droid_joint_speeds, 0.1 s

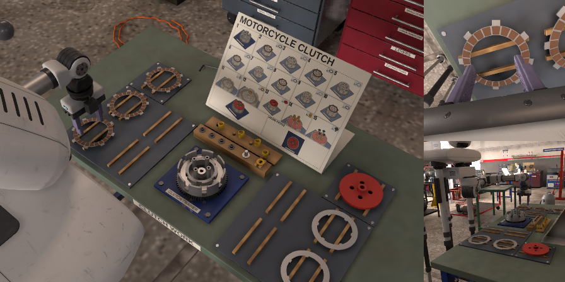R joints -106 98 85 109 81 93 90, 535 363 43, -1 0 -100, 100 -6 -1, 61. Torso joints 573. Base. Camera 34 -474 1026, 51 40 -76, 62 -79 0

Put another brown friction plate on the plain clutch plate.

[0.01, -0.07, 0.10, 0.07, 0.10, -0.08, -0.06, 0.45, -0.001, 0.000, 0.000, 0.00]
